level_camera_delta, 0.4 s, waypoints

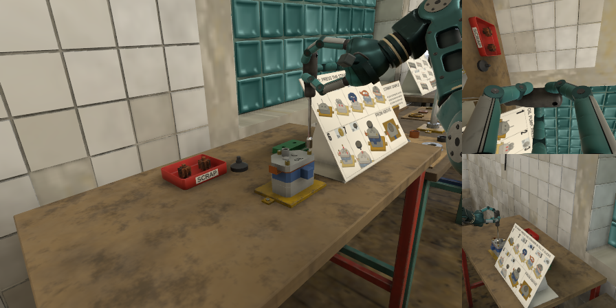R 173 47 660, -73 8 68, 35 -81 47, 31, tips 0 -21 150, 18 10 149, -26 15 150. Base. Camera 346, -3 34 94, 100 8 0

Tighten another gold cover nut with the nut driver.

R500503500500499500485t498512495i471497485m542483471 B500500500
